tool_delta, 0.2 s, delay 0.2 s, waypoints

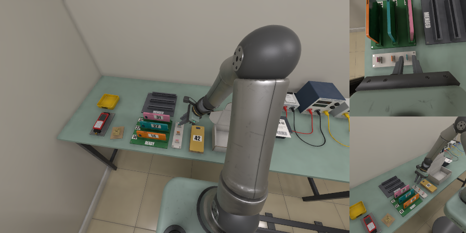R 42 633 429, -56 83 8, 15 0 99, 22. Camera 709, 0 81 59, 100 0 0

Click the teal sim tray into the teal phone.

R492496525500500500500
